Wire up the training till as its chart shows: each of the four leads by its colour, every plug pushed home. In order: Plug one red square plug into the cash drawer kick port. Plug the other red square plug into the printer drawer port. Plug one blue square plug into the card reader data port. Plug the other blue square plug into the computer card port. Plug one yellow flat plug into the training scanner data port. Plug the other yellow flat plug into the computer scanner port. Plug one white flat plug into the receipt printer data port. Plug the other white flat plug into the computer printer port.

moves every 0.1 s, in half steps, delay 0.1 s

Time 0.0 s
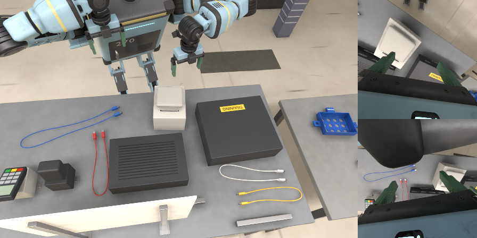C559 R438667435501600500592499540110e371628401 L516691430500600500591500541110e576640480

hold
R500506500e516530481 L500508500e503526492
R501522497e544580453 L500524500e509570479
R503540497503500501500e563616441 L502542499503500501500e512602471
R503548497e569626447 L501550497e508608471
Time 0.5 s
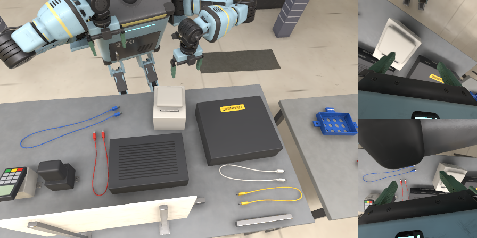C559 R438670435501600500591499540110e375636396 L516694430500600500591500540110e577647478

R501550497e558614462 L500550500e505604474
R501552497503500501500e534588476 L498546501499500498500e501596476
R501550497e514564486 L498538501e498588477
R500534496503500501500e506542493 L500524500e496574478
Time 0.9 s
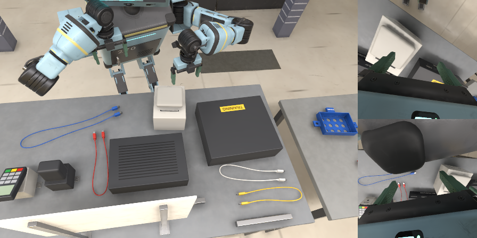C559 R439682435500600503591499540110e386659388 L516705430500600501591500540110e578669473

R501514497 L500510500497500499500e497548486
Le498518494
L500498500500500500500
L500502500
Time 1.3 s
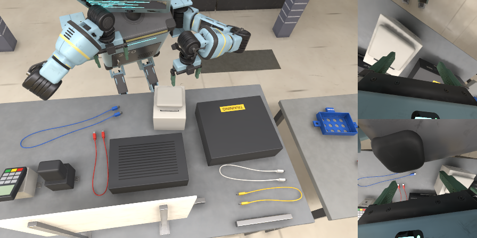C559 R439685434499600503591499540110e387664387 L516707430500600499591500541110e578680470

hold
R499502498500504500500 L500500500500502500500
R502506493501514502500e481490505 L499496496496512500500e500488504
R506512483501526502500e466478511 L494494491492524501500e504474509
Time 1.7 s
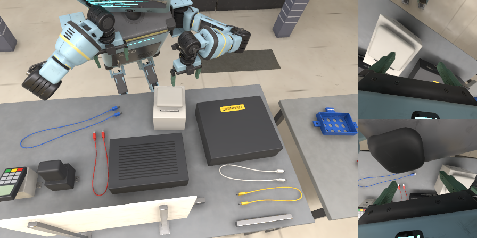C559 R439685434499600504592499538110e387665387 L517707430500600500592500539110e578680470

R512518470498546501500e446466517 L492490484487540501500e506456515
R514524460498564501460e447462523 L490484480485554500460e506450515
R517530450499578503460e461478515 L489480477480566497460e502470510
R519534445499584503460e477498507 L487480473476572494460e503492501
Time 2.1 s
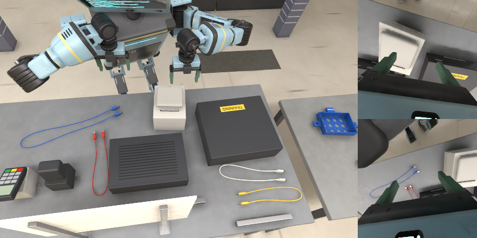C559 R441690427499600503600501500096e378658390 L515704427498599490600502507096e578672472

R521534444498586501460e486506501 L488478470475574491460e498500501
R521534444498586501460e491508499 L486478471473574487460e498502501
R519534445496588501466e496506500 L486476471474574484500e500500496
R519536445496588501500e497506499 L486480471474572482500e499502498
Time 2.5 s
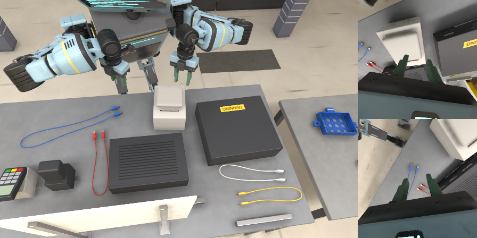C559 R445697414499600503580503440038e374658391 L512699420495596473588491454039e578670473

R521534444498586501500e499506498 L486478471472572479500
R521534444498588501500e503508497 L485476474473570474500
R521534444498588501500e509506496 L485476474472568472500
R521534444498586501500e509504496 L487476473471568470500
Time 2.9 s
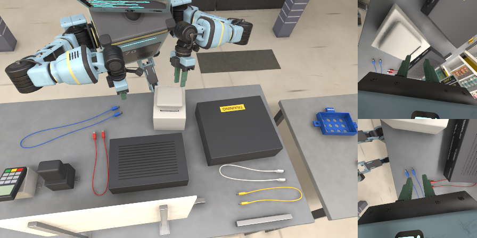C559 R450705402499600502526502403026e375660391 L509694414492590457550466420035e578670472

R521534444498586501500 L489478472472566466500
R521534444498588501500 L487478473470564462500
R519534445498588501500 L485474474469562460500
R519534445498586501500 L487474473469560459500
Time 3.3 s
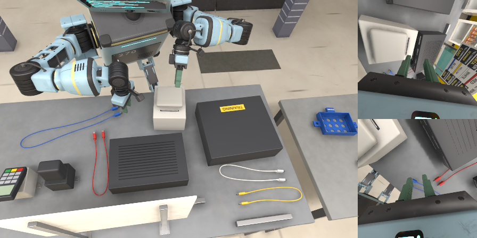C559 R454712390500600502462501408026e377662389 L506689408490581442496442419035e578670472

R519532450498578501500e517502495 L487476473470558456500e501490504
R517528457498568501500 L488476475470554456500e499490503
R511520468498552501500 L489478477471548458500e502490506
R506514478498534501500 L490482480474540461500e501494504
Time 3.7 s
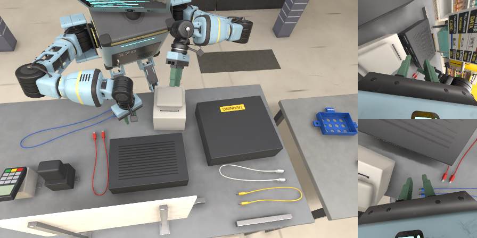C559 R457719380499600501419500442026e381663388 L503684403487570430447435445035e578668472

R505506490497516499500 L492484486481530469500
R501502497 L494490491488520479500
L498494494
hold
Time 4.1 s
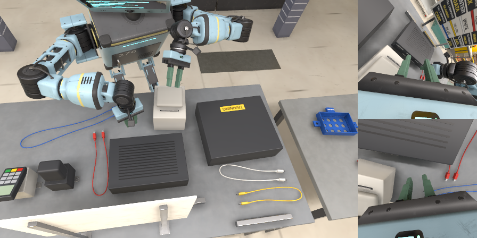C559 R458720377500600500413500451026e382663388 L501681400486563424425443466035e577667472

L500502500500500500500
hold
B500500498
B499501489
B498503473
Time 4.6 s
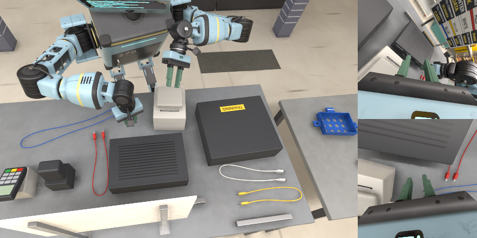C559 R457720378500600500413500451026e382663388 L501681400486563424425443467035e577667472

B497504456
B496505443
B496506437
B496506437
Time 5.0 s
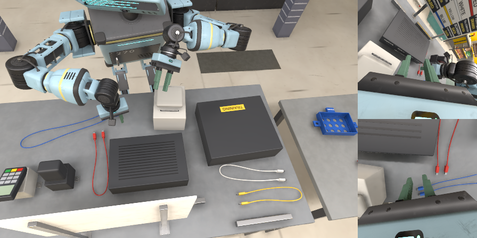C559 R440720379500600500407500464026e369663398 L486681395475563426421443477035e573667459

B496506444
B497504457
B498502474
hold
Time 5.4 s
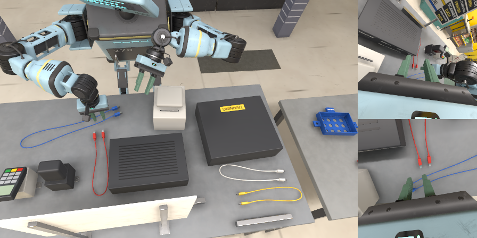C559 R421720384500600500402500478026e353663415 L470681392465563431419443490035e564667441

hold
hold
hold
hold
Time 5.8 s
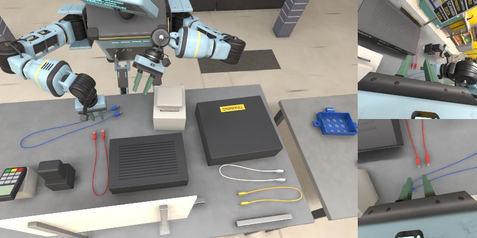C559 R421720384500600500402500479026e352663416 L469681392464563431419443490035e563667439

R500512500
R500526500
R499544498
R499556498
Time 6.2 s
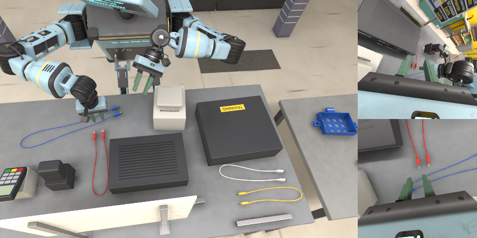C559 R421724384500600500402500479026e351665416 L469681392464563431419443490035e563667439

R500550500
R500534500
R500516500
hold
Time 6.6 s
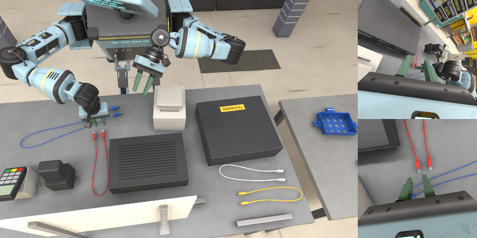C559 R421733383500600500402500479026e352669415 L469681392464563431419443490035e563667439

hold
R499514498
R497532497
R495552498500502500500
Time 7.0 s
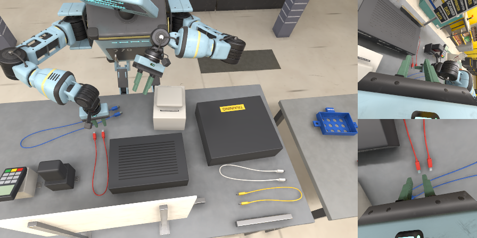C559 R420735383500600500402500479026e351670415 L469681392464563431419443490035e563667439

R494560496e499522496
R494558496
R497548497
R500538500
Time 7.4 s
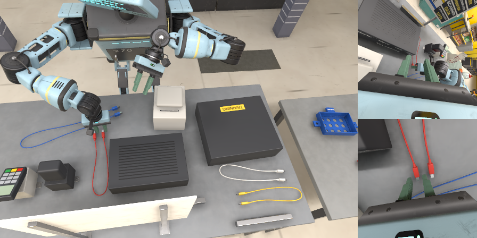C559 R419747382499600500402500480026e352675414 L469681392464563431419443490035e563668439

R500528500
R500516500
hold
hold
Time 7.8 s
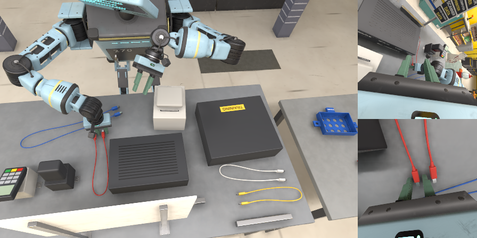C559 R419753382499600500402499480026e352679413 L469681392464563431419443490035e563667439

R500498500499500498474
hold
R500500500
hold
hold
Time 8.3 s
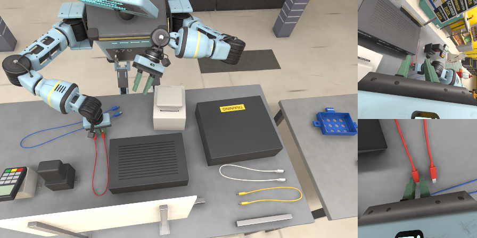C559 R419752382500600500402500480012e351679414 L469681392464563431419443490035e563668439

hold
R500484500 L492510501
R500466500500498500500 L482524503500498500500
R504448499501488497500 L468546506
R508440499501472491500 L454564509500496500500
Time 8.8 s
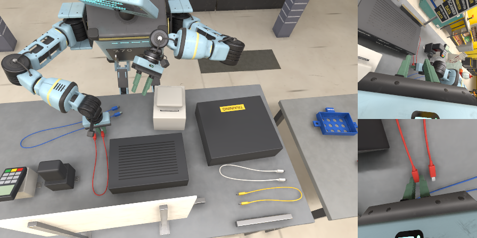C559 R419749382500600499402500479012e351677414 L467684392465563431419443490035e562668438

R514444497500448485500 L445578509
R518456497498430477500e482494509 L441584504500496500500
R522466496494422474500 L448578488
R524468495492422473500 L458566476498498501500
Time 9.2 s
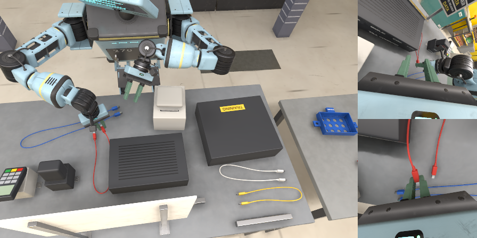C559 R422737382511599501416510446012e348674416 L456700394466563430419443487035e552675430

R523472498489422472500 L475546473
R523474498485422472500 L486526480
R523474498478422472500e484514508 L493512488
R523472498475424469500e488512507 L499504496
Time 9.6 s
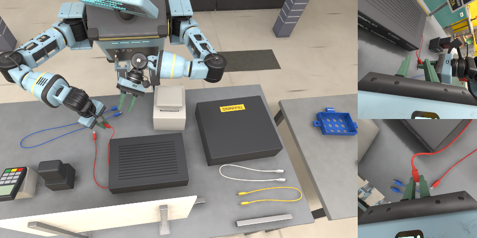C559 R427731381529596505463516409012e345678417 L450710389467562429419442487035e545682427

R522472496473426470500
R522474496471428469500
R522474496466428468500
R522474496462430468500
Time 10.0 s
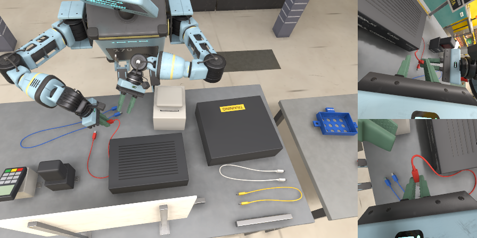C559 R432725380546588507519498402012e343682418 L449710388467562429419442487035e545682427

R523472498460432469500
R521470498457434467500
R520472496455438466500e495522504
R522472496452440465500
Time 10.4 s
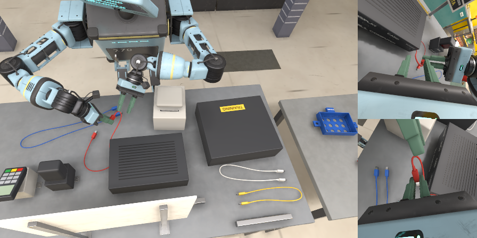C559 R437719380561578510559463429012e342688419 L449710388467562429419442487035e545682427

R523472498448444467500
R525474499446446465500
R530480499446450467500
R534488500452458470500
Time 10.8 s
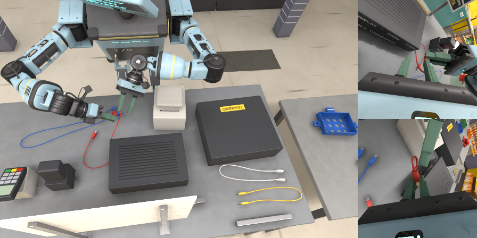C559 R441713379575565512566428478012e342694419 L449710388467562429419442487035e545682427

R535502501469476482500
R532514505488490492500
R519512505
hold
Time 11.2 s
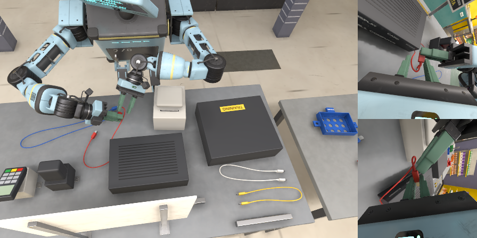C559 R449713379581557513556418510012e345700418 L449710388467562429419442487035e545682427

R500500500
hold
L499502498
L490508495502498499500
L482514492
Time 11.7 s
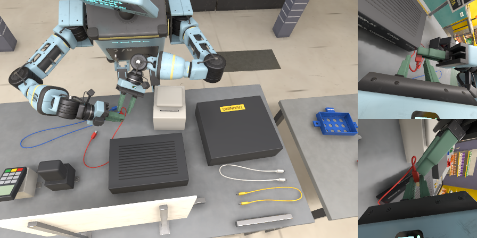C559 R449714380581557514556418510012e346700418 L449710388467562429419442487035e545682427

L482516488
L490516485
L496510489
L499504496
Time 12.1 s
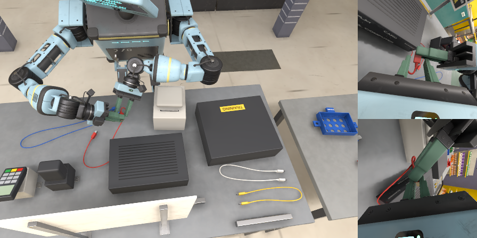C559 R449714380581557514556418510012e346700418 L446714386468563430419443486035e542684425

hold
L501500502500500500466
hold
L500500500
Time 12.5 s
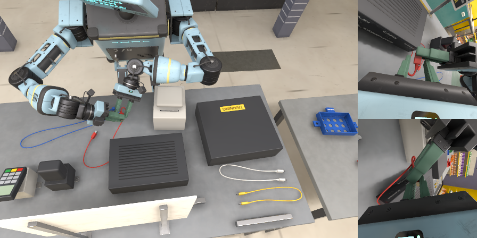C559 R449714380581557514556418510012e346700418 L446714385468563430419443486031e541684425

hold
hold
hold
R500500500500500500516
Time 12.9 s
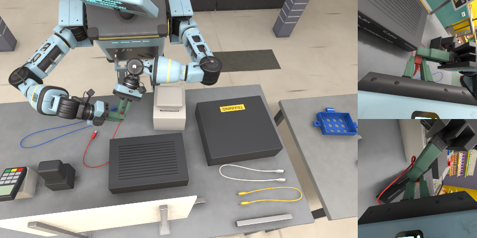C559 R449714380581557514556418510012e346700418 L446714385468563430419443486016e541684425

hold
hold
hold
R495496498
R483488496
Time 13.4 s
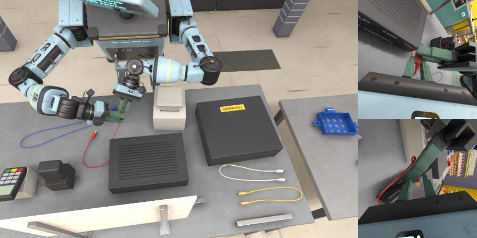C559 R449714380581557514556418510028e346700418 L446714385468563430419443486016e541684425

R466482490500500504500e483478507 L507502502
R449482486497500510500 L516504502
R441494487495500521497 L516486502
R438518490493500537500 L500448500
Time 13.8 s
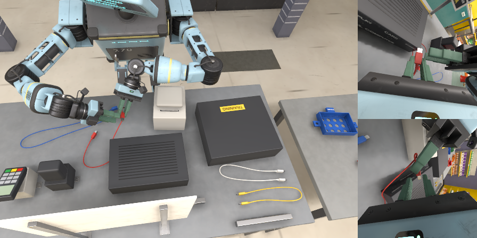C559 R443711378579560513559420510028e343696419 L447715386468563429419443486016e543684426

R440536494490498547500 L487430499e481448497
R442544495489496549500 L484444498e486458497
R445548496489498549500 L492468497
R447548497490498551500 L497486499
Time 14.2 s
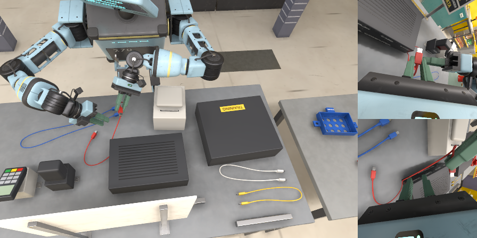C559 R429717376557582510580442515025e341690419 L446703385468563430419443486016e541676425

R447548497490496551500
R447548497489496549500
R449552496490498547500
R454556497492498544500
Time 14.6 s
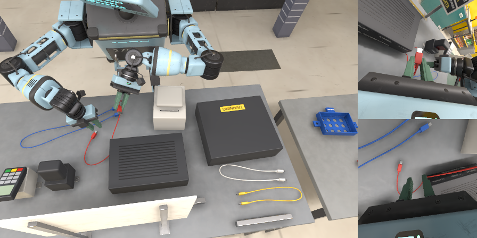C559 R418727376523597504595477520025e343685418 L446702385468563430419443486016e541675425

R467554498493498533500e512498493
R485544500
R496528500
R500514500
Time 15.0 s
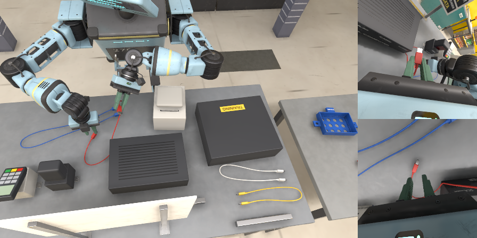C559 R411738375500600500598500522025e346685416 L446702385468563430419443486016e541675425

R502502499500500500500
hold
hold
hold
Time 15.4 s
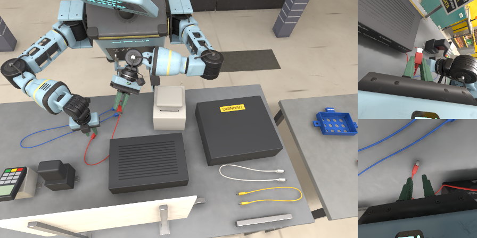C559 R411740375500600500598500522025e346686416 L446702385468563430419443486016e541675425

R499504503500508500500
R498508507500520500500
R499516513500536500500
R499520520502552499500
